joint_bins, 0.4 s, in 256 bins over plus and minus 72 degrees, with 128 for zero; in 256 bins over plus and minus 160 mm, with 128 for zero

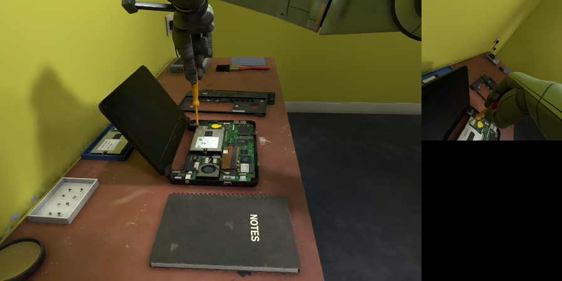R joints -73 20 85 -39 -89 62, 368 512 160, 8 -4 -100, 99 10 8, 3, tips 19 45 148, 31 65 150, 7 68 149, -14 52 67. Torso joints 736. Camera -289 379 359, 86 13 -49, 13 -99 -4

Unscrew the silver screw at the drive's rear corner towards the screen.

138 116 146 154 153 76 0 128 128 128 128 128 128 128 128 128 128 128 128 128
